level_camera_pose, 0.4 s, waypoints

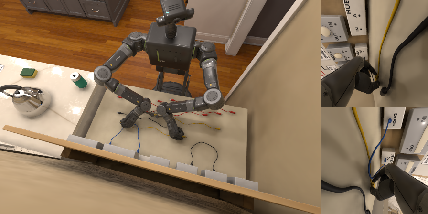R -295 1002 335, -78 62 13, -23 -8 -97, 4, tips 13 33 123, 16 61 125, 6 44 72, -10 40 64, -22 39 58. L 98 1001 240, 76 61 -22, 22 8 97, 8, tips 14 -30 124, 16 -63 126, 6 -43 74, -10 -40 66, -21 -39 60. Base. Camera 1013, -4 91 41, 100 4 0
R426751334422562513477492403004t500500500i500500500m500500500r500500500l500500500 L524750310576561478522508597008t500500500i500500500m500500500r500500500l500500500 B500500500

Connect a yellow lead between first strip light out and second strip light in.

R426751334423562513477492403001t502501500i500498500m500500499r500500499l501500499 L525751310576561478522508597005t502497501i500505500m500501499
